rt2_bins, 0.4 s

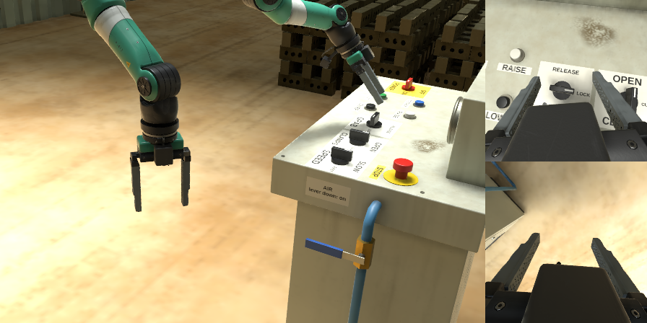R 336 8 982, 0 0 -100, 0 -100 0, 80. L 12 669 1049, 33 52 -79, 84 -54 0, 80. Base. Camera 1295 -162 1541, -85 30 -43, 31 95 4

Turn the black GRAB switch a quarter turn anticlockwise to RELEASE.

0 128 128 128 128 128 128 0 126 129 128 128 128 129 0 128 128 128
